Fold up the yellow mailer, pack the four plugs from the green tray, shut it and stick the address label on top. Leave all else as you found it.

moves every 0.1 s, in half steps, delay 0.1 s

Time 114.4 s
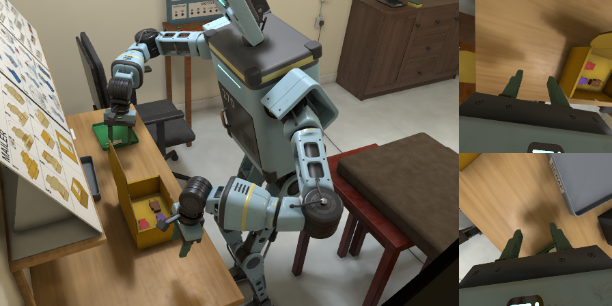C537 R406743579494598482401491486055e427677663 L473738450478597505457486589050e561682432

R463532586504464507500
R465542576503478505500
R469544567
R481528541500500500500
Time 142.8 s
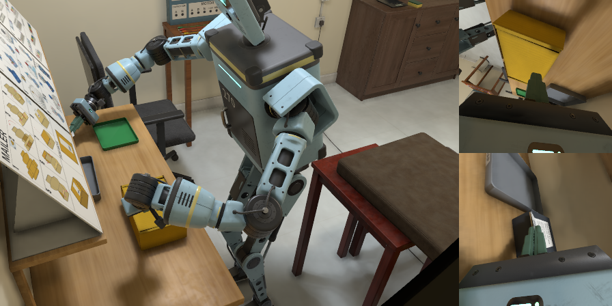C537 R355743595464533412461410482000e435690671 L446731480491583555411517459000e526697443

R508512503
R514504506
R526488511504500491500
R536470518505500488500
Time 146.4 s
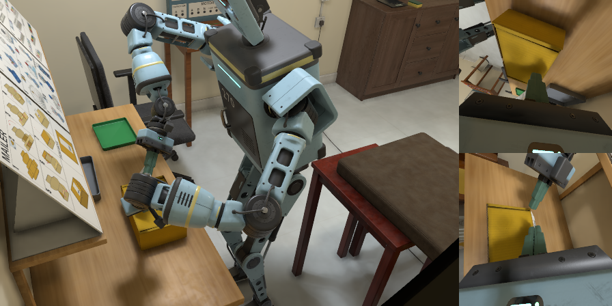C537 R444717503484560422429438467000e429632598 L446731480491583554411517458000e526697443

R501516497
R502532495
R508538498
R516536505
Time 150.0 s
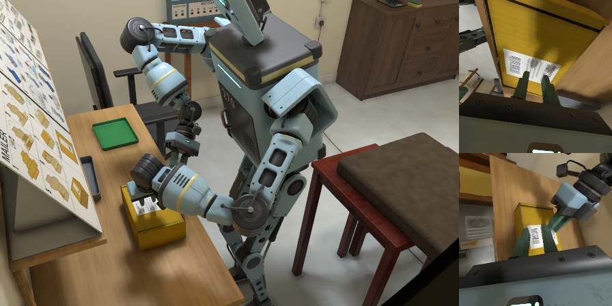C537 R465724512484560422429438467024e428642592 L446740499489592537410506458026e520701448

L532514515483500502500
L519522511488500499500
L512528505
L506526504497500499503
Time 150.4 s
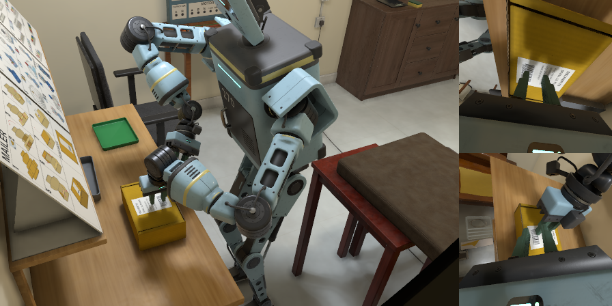C537 R465724512484561422429438467024e428642592 L452744502488596526409500458026e523701447

L503524501497500499500
L500516500
hold
hold
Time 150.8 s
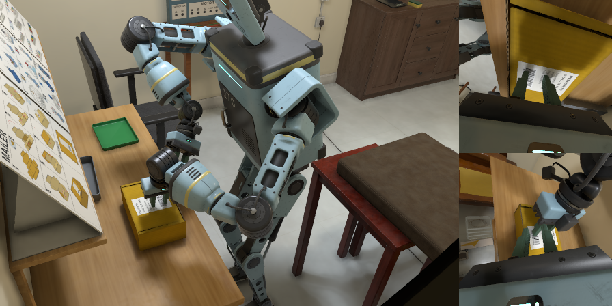C537 R465724512484560422429438467024e429641592 L452746502487596525409499458029e523703447

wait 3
L500516500
hold
R497498499
hold
R497500499
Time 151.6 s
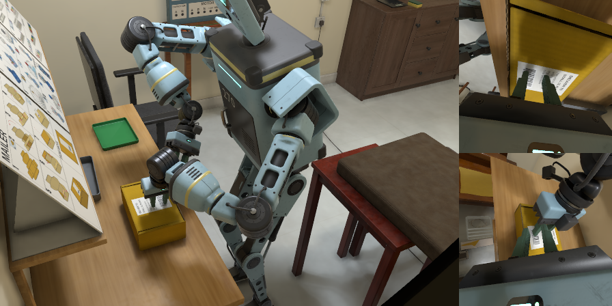C537 R465724512484560422429438467024e428642592 L452746502487596524409498458029e523703447

hold
hold
R474488520500500500511 L500500500
R452476542500500500523 L503482496501500497509
R444470553e481464582 L508460480
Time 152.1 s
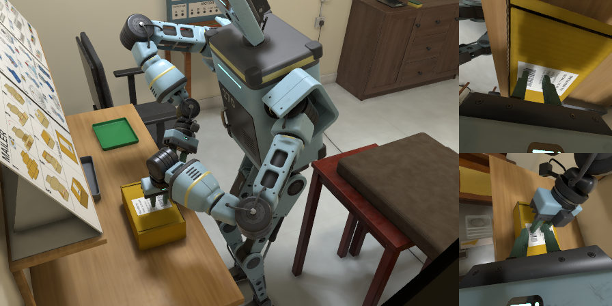C537 R462722515484561422428439467037e427641595 L453746502488596525409499458029e523703447

R448470553500500500514 L516446461502500499520
R451472550 L523444444
R448474549500500500512 L525442434500500500515
R445474550 L526442431
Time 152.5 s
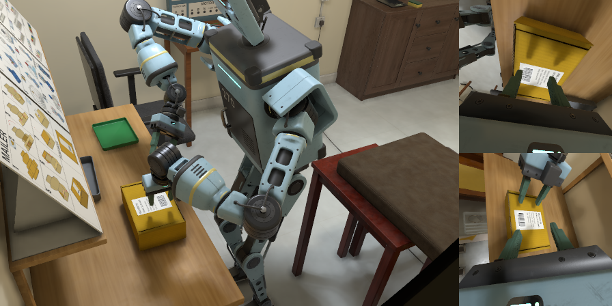C537 R450716526484560422429438467065e424633614 L456734492488596525409500458059e527697442

R450474548e503486586 L526442433499500498514
R470484529e500496558 L528442432
Re501502515 L526446435
R499502498 L515468459502500499500
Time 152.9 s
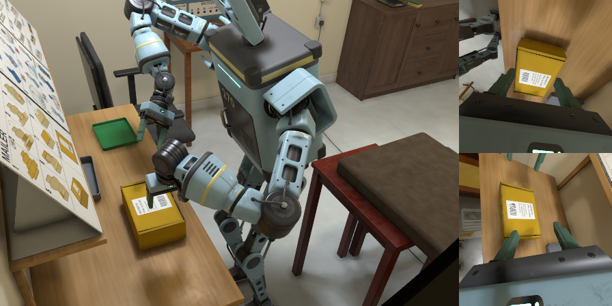C537 R442711535484560422428438467070e424630631 L462721478488596525409500458080e536688436

hold
L500504500
hold
hold
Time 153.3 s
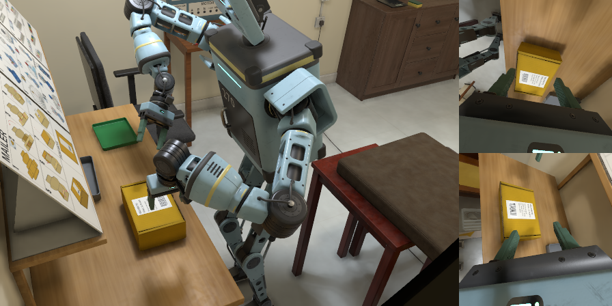C537 R442711534484560422428438467070e424630631 L463718474488596525409500458080e539685435

hold
R502502499
hold
hold
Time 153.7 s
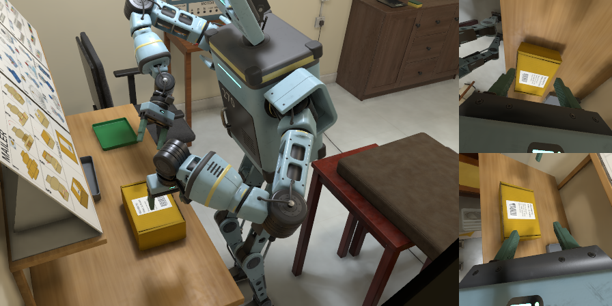C537 R442711534484560422428438467070e424630631 L463718474488596525409500458080e539685435

hold
hold
hold
hold
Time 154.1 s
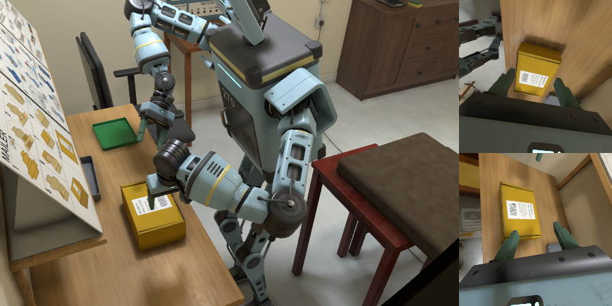C537 R442711534484560422428438467070e424630631 L463718474488596525409500458080e539685435

hold
hold
hold
hold
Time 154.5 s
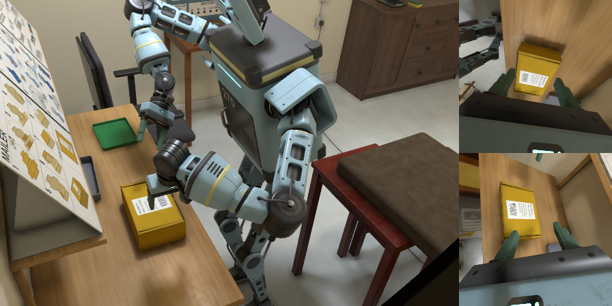C537 R442711534484560422428438467070e424630631 L463718474488596525409500458080e539685435

done
